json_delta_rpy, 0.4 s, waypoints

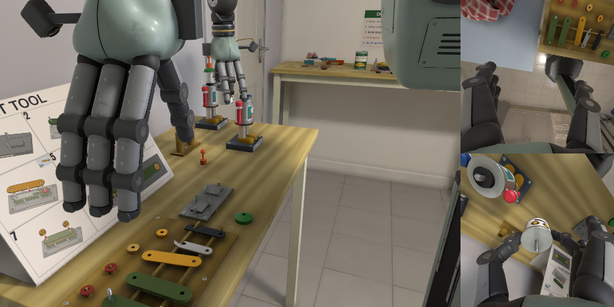R 500 -218 1051, -1 0 -100, -62 78 1, 42, tips 0 -32 144, 23 83 143, 0 28 146, -23 80 144. L 357 432 1147, 0 0 -100, 0 -100 0, 126, tips 0 76 145, 23 -74 147, 0 -74 147, -23 -74 147. Base. Camera 201 685 1269, 28 -88 -39, -96 -30 -1

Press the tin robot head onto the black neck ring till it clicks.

{"right": {"position": {"x": -17.5, "y": -78.7, "z": 20.0}, "rotation": {"roll": -0.4, "pitch": 0.1, "yaw": -19.9}, "grip": 0.22, "thumb": {"thumb_x": 0.0, "thumb_y": 30.2, "thumb_z": -11.5}, "index": {"index_x": 0.0, "index_y": -5.4, "index_z": 2.1}, "middle": {"middle_x": 0.0, "middle_y": -44.2, "middle_z": -22.7}, "ring": {"ring_x": 0.0, "ring_y": -1.6, "ring_z": 1.0}}, "left": {"position": {"x": -0.1, "y": -0.8, "z": 0.3}, "rotation": {"roll": 0.1, "pitch": -0.1, "yaw": 0.0}}, "base": {"forward": -0.2, "left": -0.4, "turn_left": 0.0}}
